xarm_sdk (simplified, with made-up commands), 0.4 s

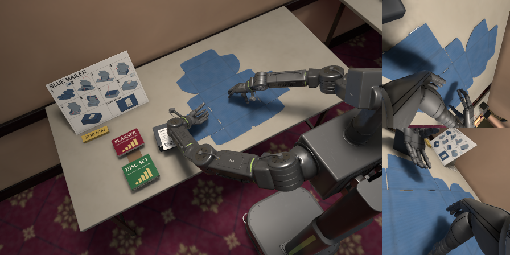R 611 37 818, -1 2 -100, 79 61 0, 81, tips 13 -10 103, 18 89 104, 3 90 105, -11 90 102, -24 88 86. L 610 233 881, 21 -96 19, -20 15 97, 81, tips 13 10 103, 18 -89 104, 3 -90 105, -11 -90 102, -24 -88 86. Base. Camera -138 546 2112, 48 -15 -87, -43 -90 -9
right.set_servo_cartesian([610.9, 37.3, 818.3, 179.9, -1.1, 127.4])
right.set_gripper_position(850)
right.move_thumb(12.6, -10.4, 103.3)
right.move_index(17.7, 89.0, 104.3)
right.move_middle(3.3, 89.6, 105.3)
right.move_ring(-10.5, 89.9, 102.2)
right.move_little(-23.7, 87.9, 85.8)
left.set_servo_cartesian([609.7, 232.6, 881.2, 79.0, -9.1, 13.9])
left.set_gripper_position(850)
left.move_thumb(12.7, 10.4, 103.3)
left.move_index(17.7, -89.1, 104.2)
left.move_middle(3.3, -89.6, 105.2)
left.move_ring(-10.5, -90.1, 102.1)
left.move_little(-23.7, -87.9, 85.7)
base.move(0.0, 0.0, 0.0)

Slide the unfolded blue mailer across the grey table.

right.set_servo_cartesian([609.8, 49.2, 821.8, 180.3, 0.0, 128.9])
left.set_servo_cartesian([609.7, 232.0, 881.3, 79.1, -9.1, 13.8])
